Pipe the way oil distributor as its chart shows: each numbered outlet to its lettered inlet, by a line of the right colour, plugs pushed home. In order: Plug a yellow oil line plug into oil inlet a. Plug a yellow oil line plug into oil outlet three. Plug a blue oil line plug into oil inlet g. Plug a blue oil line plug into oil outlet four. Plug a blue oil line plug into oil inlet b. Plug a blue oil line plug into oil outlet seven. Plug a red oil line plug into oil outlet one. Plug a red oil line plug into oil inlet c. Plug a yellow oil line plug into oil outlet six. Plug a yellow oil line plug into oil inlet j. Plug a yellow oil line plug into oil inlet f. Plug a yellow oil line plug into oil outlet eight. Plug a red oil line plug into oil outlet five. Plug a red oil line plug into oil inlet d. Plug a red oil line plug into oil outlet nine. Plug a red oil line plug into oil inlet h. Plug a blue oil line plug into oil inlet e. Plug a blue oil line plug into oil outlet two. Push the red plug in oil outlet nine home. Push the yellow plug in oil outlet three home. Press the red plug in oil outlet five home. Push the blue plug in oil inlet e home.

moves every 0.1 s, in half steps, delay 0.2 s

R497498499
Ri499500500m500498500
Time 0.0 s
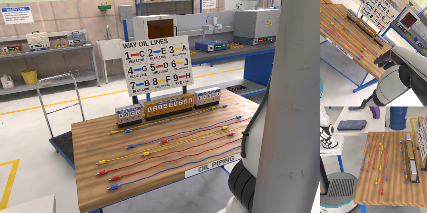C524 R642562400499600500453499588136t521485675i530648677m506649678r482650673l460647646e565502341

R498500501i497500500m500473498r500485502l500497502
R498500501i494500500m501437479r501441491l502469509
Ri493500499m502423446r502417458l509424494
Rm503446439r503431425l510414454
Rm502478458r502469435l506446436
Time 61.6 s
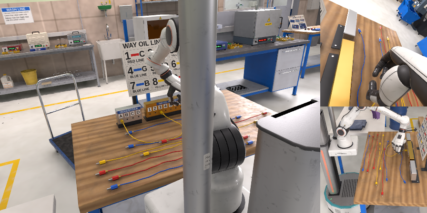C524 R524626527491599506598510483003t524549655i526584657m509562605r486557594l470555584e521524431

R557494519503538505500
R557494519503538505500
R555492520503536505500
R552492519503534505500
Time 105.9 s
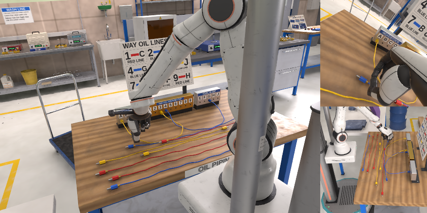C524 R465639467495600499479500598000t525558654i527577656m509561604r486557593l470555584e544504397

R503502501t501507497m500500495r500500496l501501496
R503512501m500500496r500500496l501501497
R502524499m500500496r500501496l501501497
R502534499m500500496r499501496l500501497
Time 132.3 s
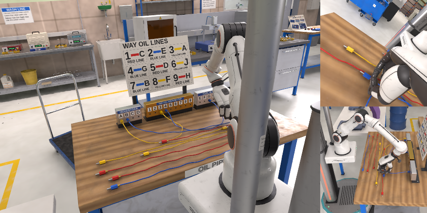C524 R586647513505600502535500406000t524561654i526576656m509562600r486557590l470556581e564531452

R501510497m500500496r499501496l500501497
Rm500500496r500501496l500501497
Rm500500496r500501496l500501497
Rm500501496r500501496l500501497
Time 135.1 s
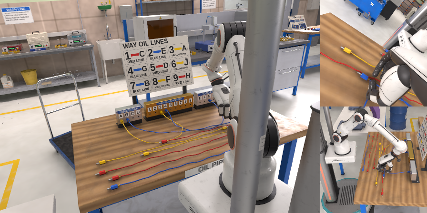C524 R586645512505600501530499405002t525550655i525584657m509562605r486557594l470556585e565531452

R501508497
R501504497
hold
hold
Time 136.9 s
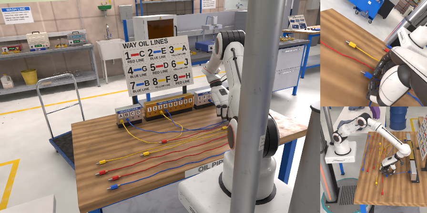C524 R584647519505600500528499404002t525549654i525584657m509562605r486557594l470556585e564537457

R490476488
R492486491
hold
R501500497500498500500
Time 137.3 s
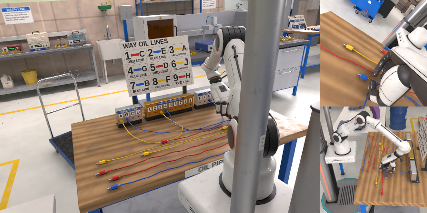C524 R582642518505600502528500404002t525549654i525584657m509562605r486557594l470556585e564533454

hold
hold
R502502496500498500500
R507510496500492500500
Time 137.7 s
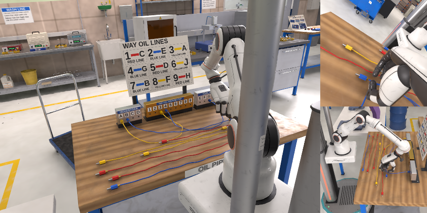C524 R582642518505600502529500404002t525549654i525584657m509562605r486557594l470556585e564533454

R510522496500486500500
R510528496500482500500
R507526496
R504518495
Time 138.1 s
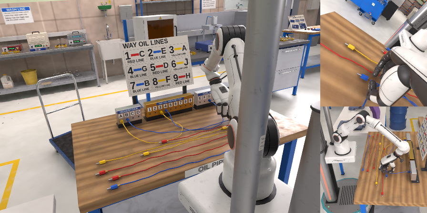C524 R584646517504600502536500407002t525549654i525584657m509562605r486557594l470556585e563534454

R503508498
R501502497
R499502498
hold
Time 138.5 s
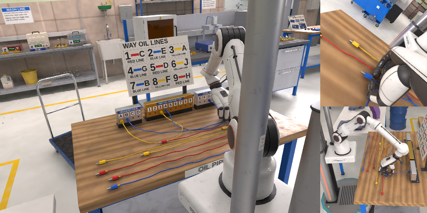C524 R585649517505600502539500408002t525549655i525584656m509562605r486557594l470556585e563534455

hold
R499496498t500504500i501496501
R499492498
Rt500504500i501495500
R502494499t500504500i500494499
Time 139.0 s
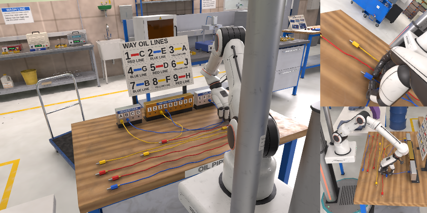C524 R585649517505600502539500408000t525552655i526581657m509562605r486557594l470556585e563534455

hold
R501498497t500500499i500499499
Rt500504498i501496498m500500499r500500498l500500499
Rt501508496i502492496m500499495r500500496l500500496
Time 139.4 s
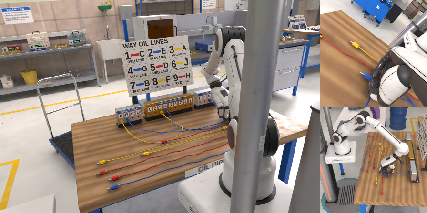C524 R585648517504600502539500408000t525554655i526578657m509562605r486557594l470556585e563534454

R499494498t501505498i501495498r500500496l501500496
R501488497t500503499i500497499m500500495r500500496l501501496
R501478497t500504498i500496498m500500496r500500496l501501497
R501468497m500500496r500501496l500501497
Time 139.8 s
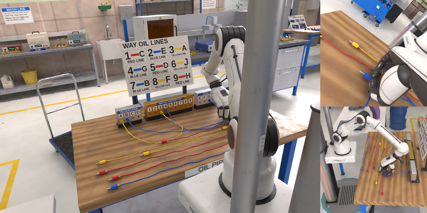C524 R585647517504600502539500408000t525555654i527576656m509561600r486557589l470556580e563533454

R500462500t501505498i501495498m500501497l500501497
R499464498t501506497i501494497m500501497r499501497
R501478497t501507497m500501497r499501497l500501497
Ri501493497m500501496r499501497
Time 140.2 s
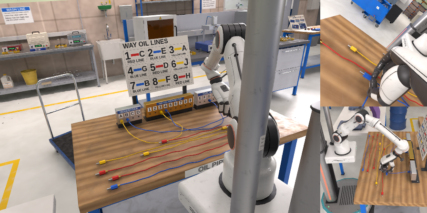C524 R585640517504600502539501408000t524555655i527575656m509562595r486558585l470557577e563531452

Rt501506497i501494497m500501496r500501497l500501497
Rt501504498i501497498r500502497
R499498498500498500500
R494496499500494500500
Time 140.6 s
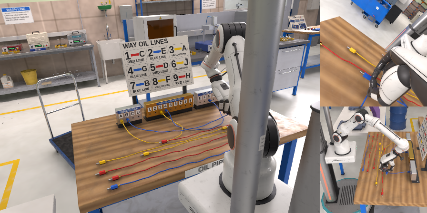C524 R585639517504600502539500408000t524555655i526575656m509564591r486559581l469559573e563530451

R491492496502490499500t500504498
R482488495502484499500
R474486493500476500500
R468486494500468500500i500496498r500501500
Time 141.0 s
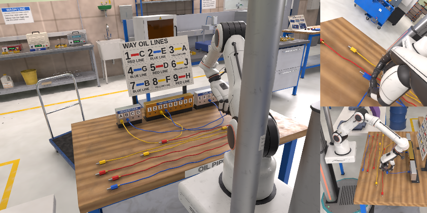C524 R583638517504600503546501411000t524555655i527575656m509564590r486560580l469559573e562528450

R465484494500466500500t501505497i501495498r500501499
R462482493500464500500t501506497i501494497m500500499
R462484493500462500500t501507497
R461486494500462500500t501508496i501493496l500501499
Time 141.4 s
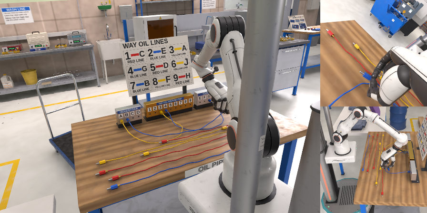C524 R575635516503600504568501426000t524555655i527575656m509564590r486561580l469559573e556523444

R464486495500464500500t501509496i501492496
R464486495500462500500
R461488494500462500500
R461490494500464500500
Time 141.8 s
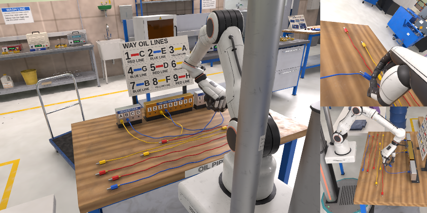C524 R566633515502600504586501450000t524556655i526575656m509564589r486561580l469560572e552518437

R461490494500464500500
R461492494500462500500
R464492495500462500500
R464494495500462500500
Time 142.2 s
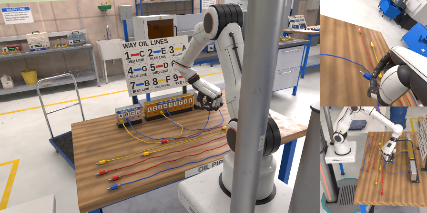C524 R557631514501600505597500476000t524556655i526575657m509564589r486561580l469560572e549514430

R461496494501464502500
R461496494501464502500
R462496496501462502500
R462498496500462500500
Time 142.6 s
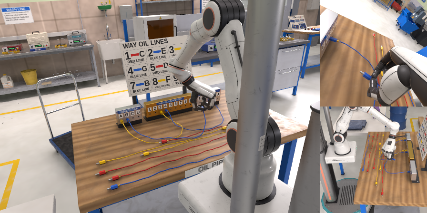C524 R549630514500600504600500506000t524556655i526575657m509564589r486561580l469560572e548511423

R464500495500464500500
R466502495501468502500
R472500497501472502500
R479498497501480502500
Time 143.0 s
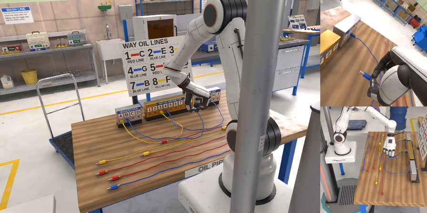C524 R540631513499600504595500533000t524556655i526575657m509564589r486561580l469560572e548509418

R487500499501488502500
R494500499t501508496i501493497
Rt501505497i501496498m500501499r499501499
Rt501504497i501497498r499501500
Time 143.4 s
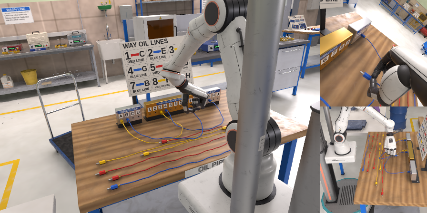C524 R537631513498600504591500542000t524556655i526575657m509564589r486561580l469560572e548508416

Rm500500501l501499501
Rr500500501
hold
R502498499
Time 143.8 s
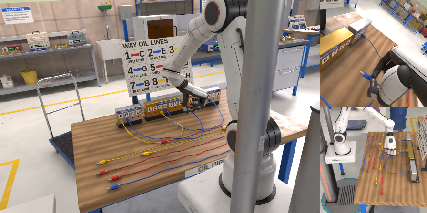C524 R537631513498600504591500542000t525555655i527575656m509564590r486561580l469559573e548508416

R503498501
hold
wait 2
R496504509
R491510527499500498500
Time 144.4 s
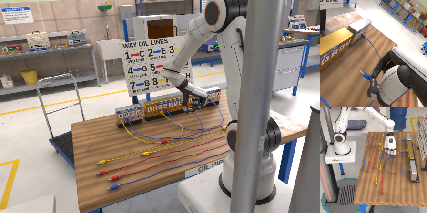C524 R537631513498600504591500542000t525555655i527575656m509564590r486561580l469559573e548508416

R479518553496500498500
R471524570496500498500
R475522565
R482514547500500500500t501506497i501496498r500500499
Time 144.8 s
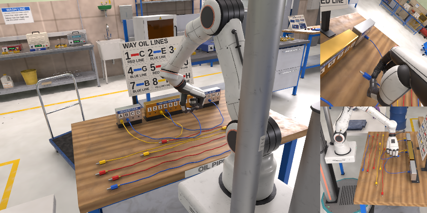C524 R533634522499600502591500542000t525555655i527575656m509564590r486561580l469559573e543514427

R490504525t501507497i501495498m500500499
R497500511i501494497l500500499
Ri500495497
Rt500504498i500497499
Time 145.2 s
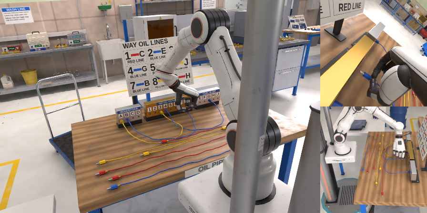C524 R530637531500600501591500542000t525555655i527575656m509564589r486561580l469559573e540518433

Rl501500500
Rm500500501l501500501
R500498500
R500500500
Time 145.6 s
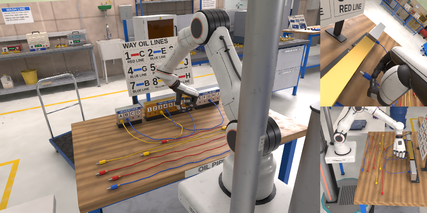C524 R530637531499600502591500542000t524555655i527575657m510564589r486561580l469559572e540518433

R499502503
R498502508
R497500514
R495500515
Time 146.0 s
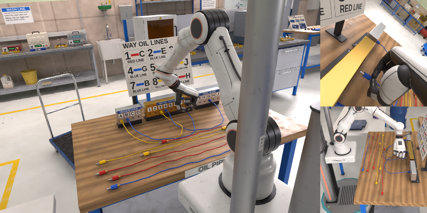C524 R529637532499600502591500542000t524555655i527575657m510564590r486561580l469559573e540519434

R496498512
R497498507
Ri500496498
Rt502506497i501495497
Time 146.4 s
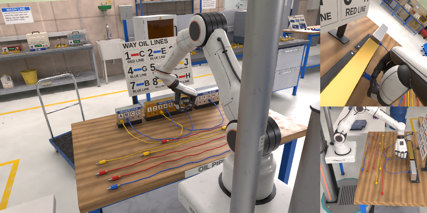C524 R529638535499600501591500542000t524555655i527575657m510564590r486561580l469559573e539521436

Ri501494496
Rt502508496i501493496m500500499l501500500
R500496500500500500500
R502496496499500498500t503509495i502492495
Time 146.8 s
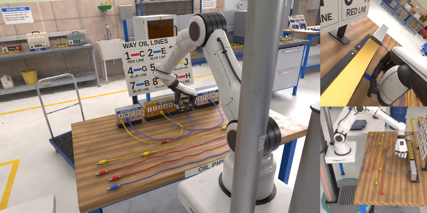C524 R528638535499600501591500542000t524555655i526576657m510564590r486561580l469559573e539521436

R505496490496502498500
R508494483494502499500t502509495
R509494480494502499500
R508496483
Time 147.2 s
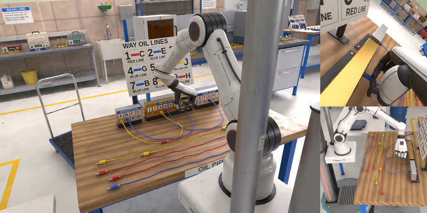C524 R529637534500600500591500541000t525555655i527575657m510564589r486561580l469559573e539520435

R504498491
R501498494
hold
hold
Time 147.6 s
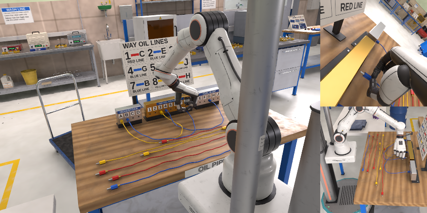C524 R530637531501600498591500541000t525555655i527575657m510564589r486561580l469559573e540519434

hold
R502500503
R500500507
R497500514
R493498516
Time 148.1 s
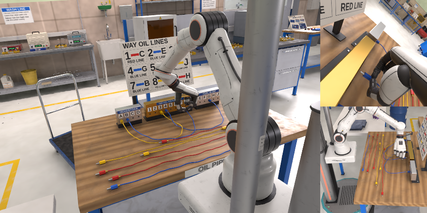C524 R530637532501600498591500541000t525555655i527575657m510564589r486561580l469559573e539520435

R495498515
R496498509
R498500504
hold
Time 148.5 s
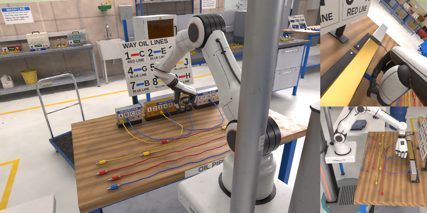C524 R529637535501600497591500541000t525555655i527575657m510564589r486561580l469559573e538522437

R499496503
hold
hold
R502496496
